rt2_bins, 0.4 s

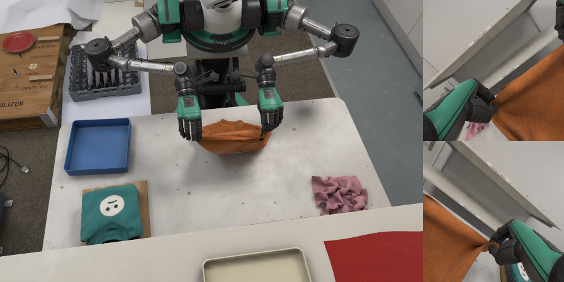R 597 -142 189, 48 3 -88, 88 6 48, 0, tips 18 48 121, 20 61 126, 4 55 124, -13 52 121, -28 54 109. L 579 95 178, 47 0 -89, -89 1 -47, 0, tips 16 -48 121, 17 -62 127, 3 -53 125, -12 -48 122, -27 -50 110. Base. Camera 1184 -176 1093, -53 7 -85, 11 99 2

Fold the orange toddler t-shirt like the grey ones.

0 111 128 128 128 128 128 255 128 128 128 128 128 128 128 128 128 128 128 128 128 128 128 110 127 128 128 128 128 255 128 128 128 128 128 128 128 128 128 128 128 128 128 128 128 146 129 128
